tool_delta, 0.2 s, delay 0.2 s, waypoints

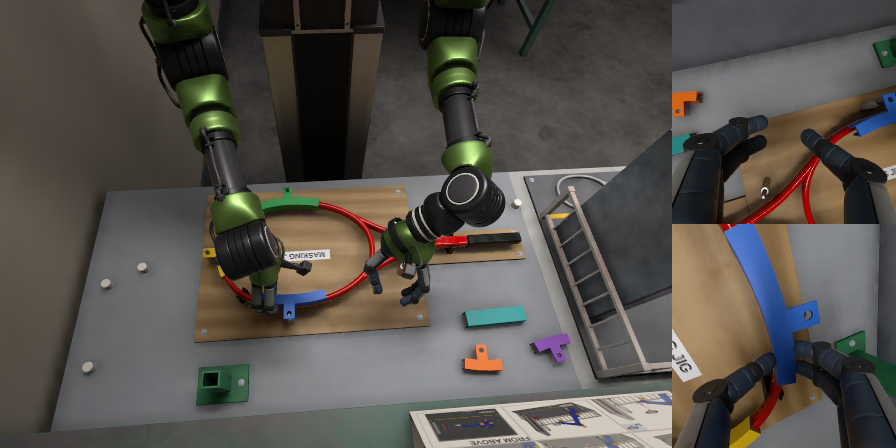R -116 755 225, -2 95 -30, -10 -30 -95, 17, tips 0 -16 145, 12 18 146, -12 18 146. L 119 683 217, -13 88 -45, -96 0 27, 34, tips 0 26 146, 12 -25 147, -12 -25 147. Base. Camera 825, 2 89 46, 100 -2 0

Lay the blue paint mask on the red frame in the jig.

R500493521500500501486t500508497i500494498m500494499 L500501500500500500499t500499500i500501500m500500500 B501500500
